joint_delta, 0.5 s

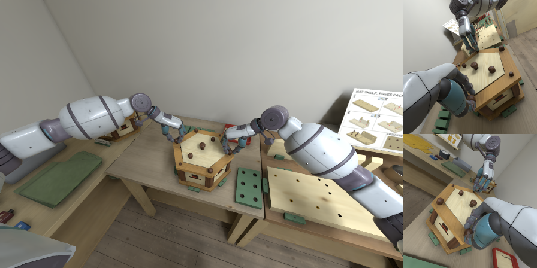R joints 62 40 -52 110 80 -71 -23, 605 -35 185, 1 5 -100, 19 98 5, 13, tips 21 42 153, 34 75 155, 8 75 154. L joints 71 65 -64 106 100 -57 -38, 624 258 185, 2 -5 -100, -35 93 -5, 14, tips 22 -40 153, 34 -73 154, 9 -74 154. Torso joints 546. Base. Head 12 41. Camera 141 17 682, 73 15 -66, 21 -98 0

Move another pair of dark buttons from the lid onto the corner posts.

R492500497497495507493487t501509498i499494498m500497499 L491498498497496507495486t501491498i499505498m500504498 B500500500
